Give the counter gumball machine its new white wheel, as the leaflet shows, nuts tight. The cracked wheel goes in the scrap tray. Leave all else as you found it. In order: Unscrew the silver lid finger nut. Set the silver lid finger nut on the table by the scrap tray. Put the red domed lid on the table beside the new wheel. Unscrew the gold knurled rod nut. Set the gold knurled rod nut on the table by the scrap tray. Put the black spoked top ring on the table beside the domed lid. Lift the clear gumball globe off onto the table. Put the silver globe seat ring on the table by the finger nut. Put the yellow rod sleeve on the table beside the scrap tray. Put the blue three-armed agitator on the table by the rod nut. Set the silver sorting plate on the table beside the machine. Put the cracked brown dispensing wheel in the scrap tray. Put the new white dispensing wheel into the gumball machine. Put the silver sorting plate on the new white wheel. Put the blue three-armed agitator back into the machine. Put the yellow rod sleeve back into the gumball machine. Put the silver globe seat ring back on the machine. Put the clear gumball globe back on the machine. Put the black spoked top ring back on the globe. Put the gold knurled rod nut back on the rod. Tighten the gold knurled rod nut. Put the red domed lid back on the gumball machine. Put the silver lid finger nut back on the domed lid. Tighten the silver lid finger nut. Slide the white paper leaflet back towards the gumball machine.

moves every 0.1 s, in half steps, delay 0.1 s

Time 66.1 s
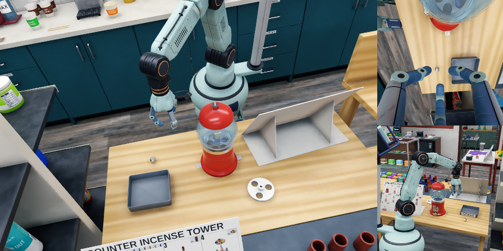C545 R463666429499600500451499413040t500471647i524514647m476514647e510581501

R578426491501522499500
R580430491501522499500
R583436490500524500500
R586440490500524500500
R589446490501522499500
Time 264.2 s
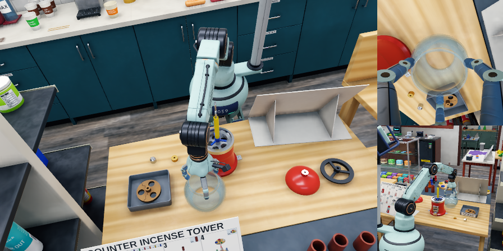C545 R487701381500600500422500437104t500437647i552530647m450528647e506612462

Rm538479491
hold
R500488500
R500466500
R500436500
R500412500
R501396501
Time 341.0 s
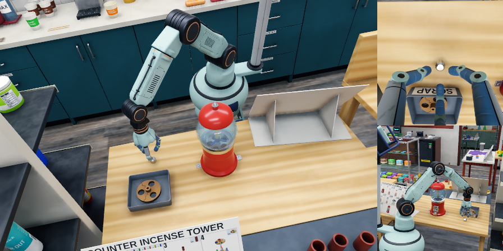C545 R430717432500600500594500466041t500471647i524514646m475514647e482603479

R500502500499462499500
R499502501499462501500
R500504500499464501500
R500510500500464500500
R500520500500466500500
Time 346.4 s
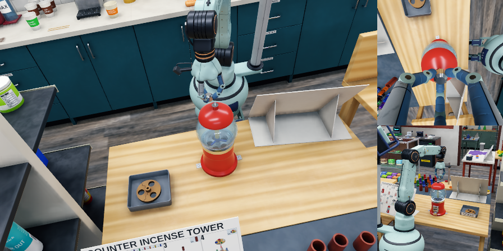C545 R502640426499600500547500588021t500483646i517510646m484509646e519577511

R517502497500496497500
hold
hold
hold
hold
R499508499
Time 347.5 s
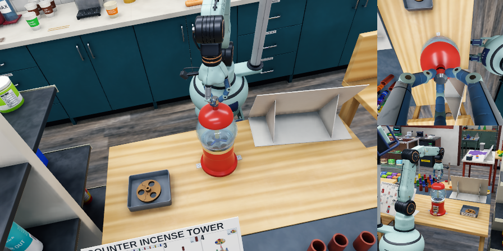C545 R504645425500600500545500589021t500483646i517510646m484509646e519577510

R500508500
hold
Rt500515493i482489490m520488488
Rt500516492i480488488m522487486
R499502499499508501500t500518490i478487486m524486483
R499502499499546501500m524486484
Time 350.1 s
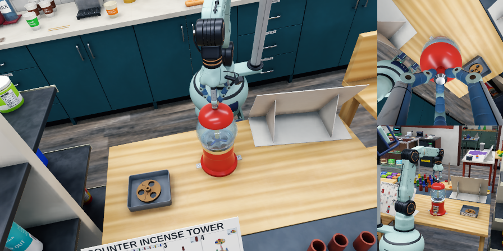C545 R505646426501600500405501468021t500483646i517510645m484509646e520577511

R499502499501610501500
R499502499500608500500
R499502499499608501500
R499502499500610503500
R499502499501610501500
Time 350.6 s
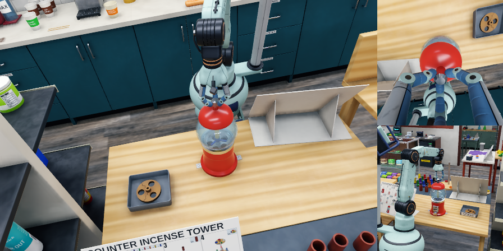C545 R505646425500600499430500571021t500483646i516510645m484509646e520577511

R499502499501610501500
R499502499500602500500
R499502499500562500500
R500502500500522500500
Ri478488487
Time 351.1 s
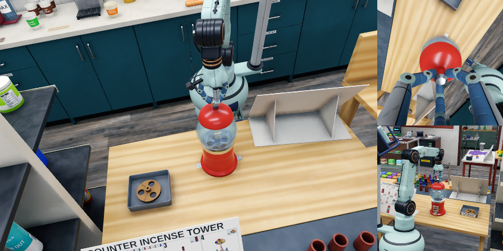C545 R504647425500600500492500600021t500484646i516511645m484509646e520577510

hold
Rt500513493i483491491m519489489
Rt500505498i494497497m507496497
Rt500499500i501500500m499500500
R500502500501498501500t500497500i502501500m497501500
R500502500501490501500t500495500i504502500m496502500
R500502500500452500500t500489500i508504500m493504500
R500500500499412499500t500491500i507503501
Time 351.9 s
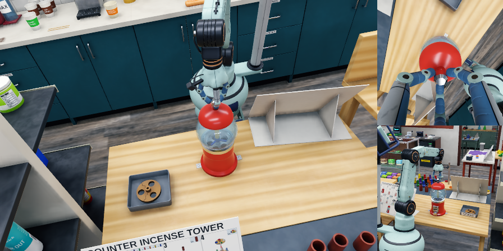C545 R504647425500600500485500599029t500479646i520512646m480511646e520577510

R500500500500394497500t500495500i503501501m497502500
R500500500501390499500
R500500500500390500500
R500500500499390499500
R500500500500390497500
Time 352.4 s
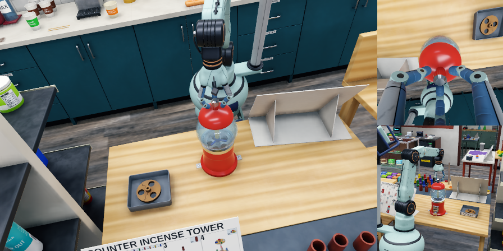C545 R504647425500600500405500532041t500471646i524514647m475514646e520577510

R500500500501390499500
R500500500500390500500
R500498500499390499500
R500498500499390499500
R500500500500390500500
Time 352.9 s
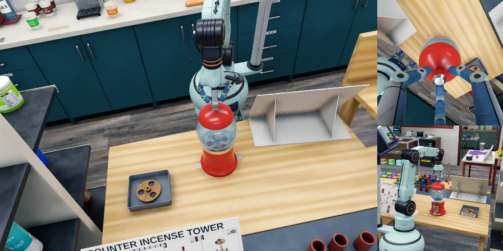C545 R504647425500600499423500436041t500471646i524514647m475514646e520577510

R500500500501392499500
R500500500501392499500
R500500500500392500500
R500500500500392500500
R500500500501390499500
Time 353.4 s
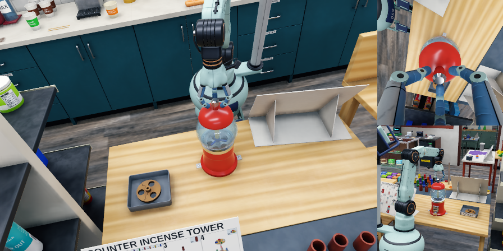C545 R504647425500600500504500400041t500471646i524514647m475514646e520577510

R500500500501388499500
R500500500499392499500
R500500500499392499500
R499500501500392500500
R500500500500390500500
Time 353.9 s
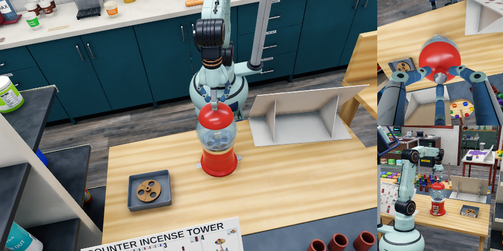C545 R504647425500600500592500461041t500471646i524514647m475514646e520577510

R500500500500392500500
R500500500501390499500
R500500500501392499500
R500500500499390499500
R500500500499388499500
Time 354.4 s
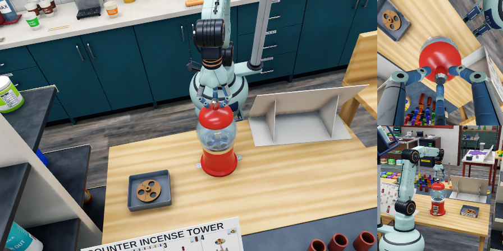C545 R504647425500600500582500558041t500471646i524514647m475514646e520577510

R500500503500396500500
R500500500500434500500
hold
hold
hold
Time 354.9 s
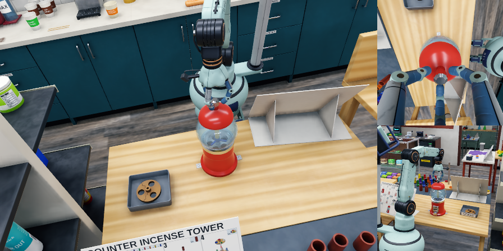C545 R504647425500600500544500590041t500471646i524514647m475514646e520577510

Rt500505500i496497500m504498500
hold
R500500500500502500500t500505500i496497500
Rt500505500i495498500m504498500
R500500500500502500500t500505500i495498500m504498500
R500500500500502500500t500505500i495498500m504498500
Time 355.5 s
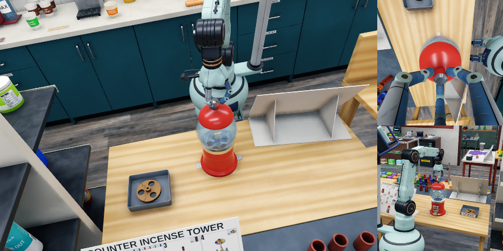C545 R504647425500600500545500589028t500479646i519511647m480511646e520577510

R500500500500502500500t500505500i498499500m504498500
R500500500500502500500t500501500m500499500
R500500500500502500500t500507497i489494495m509495496
R500500500500510500500t500514493i481489489m517490490
R500500500500546500500t500514493
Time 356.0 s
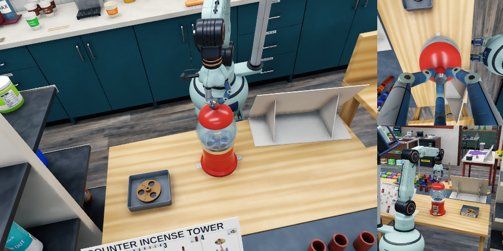C545 R504646425500600500547500588022t500482647i516510647m483510646e520577510

R500500500500586500500
R501500501501604501500t500514493i481490489m516490491
R501500501501608501500t500515492i479489487m518488489
R501500499499608501500t500517490i477488485m521487487
R501500499499608501500t500518490i475488484m522487486
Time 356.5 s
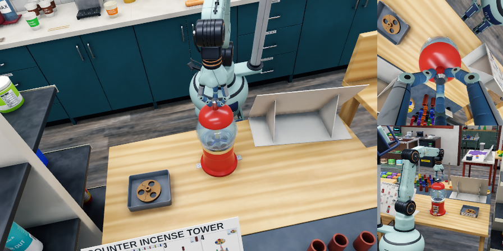C545 R504647426500600500599500515021t500482646i516508646m484510646e520577510

R501500499500610500500i475488485m521487487
R501500499500610500500
R501500499500610500500
R501500499501610501500
R500500497501608501500
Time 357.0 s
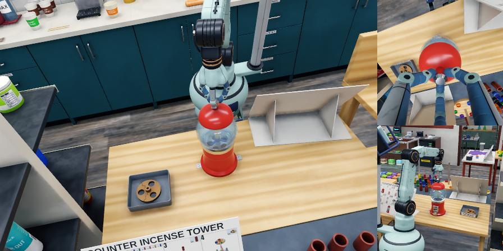C545 R504647426500600500571500430021t500482646i516508646m484509646e520577511

R500500497499608501500
R500500497499610501500
R500500497500610500500
R500500497500608500500
R499500499500610503500
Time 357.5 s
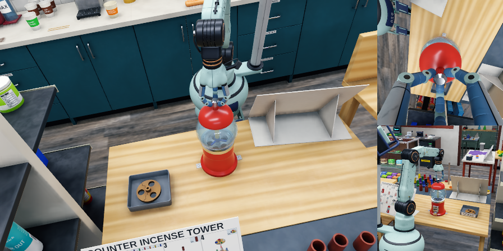C545 R505647426501600500468500405021t500482646i516508646m484509646e520577510

R499500499500610503500
R497500497500608500500
R497500497500608500500i475490486m521487487
R499500499500608503500
R499500499500610503500
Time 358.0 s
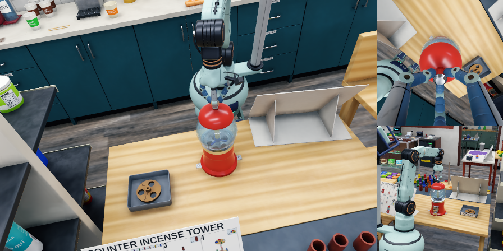C545 R505647426500600500405500467020t500482646i516508646m484509646e520577510

R497502500499610501500
R497502500500608500500
R497502500500610500500
R497502500501610501500
R499502501500610503500
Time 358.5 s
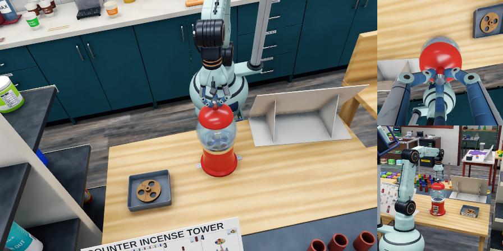C545 R504647425500600500430500571020t500482646i515508646m483509646e520577510

R500502500500608503500
R500502500500602500500
R500502500500566500500
R500502500500524500500
hold
